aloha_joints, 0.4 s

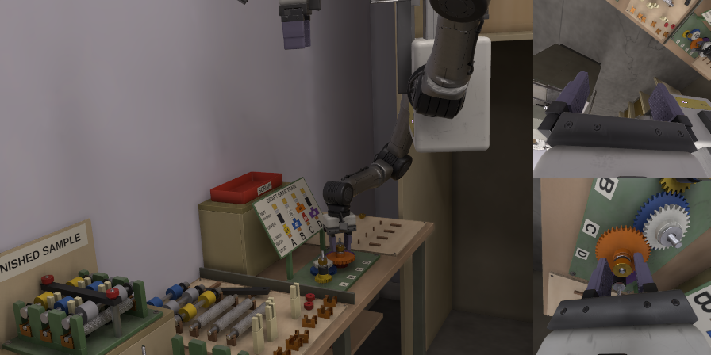R joints 14 36 -58 114 30 -89 -51, 307 -158 76, 0 0 -100, 93 36 0, 36. L joints 12 125 12 104 130 -103 19, 327 461 729, 0 0 -100, 0 -100 0, 94. Torso joints 498. Base. Camera 173 1678 756, 18 -95 -23, -98 -17 -7
[0.214, 2.180, 0.204, 1.813, 2.277, -1.799, 0.323, 1.00, 0.237, 0.625, -1.020, 1.982, 0.520, -1.554, -0.888, 0.39, 0.498, 0.000, 0.000, 0.000]

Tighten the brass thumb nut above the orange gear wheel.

[0.215, 2.180, 0.204, 1.812, 2.277, -1.799, 0.323, 1.00, 0.397, 0.686, -1.229, 1.983, 0.594, -1.470, -1.488, 0.38, 0.498, 0.000, 0.000, 0.000]
